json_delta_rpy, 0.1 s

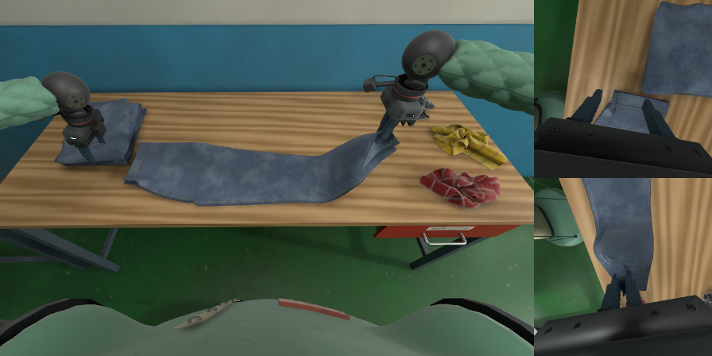R 595 -320 1059, 0 1 -100, 100 0 0, 10. L 614 533 972, 0 26 -97, 100 0 0, 70. Base. Head 0 54. Camera 133 0 1496, 58 0 -82, 0 -100 0

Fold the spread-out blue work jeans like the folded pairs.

{"right": {"position": {"x": 0.5, "y": 20.1, "z": 7.4}, "rotation": {"roll": -1.8, "pitch": 0.0, "yaw": 0.5}, "grip": 0.05}, "left": {"position": {"x": 0.2, "y": 0.5, "z": -0.4}}}
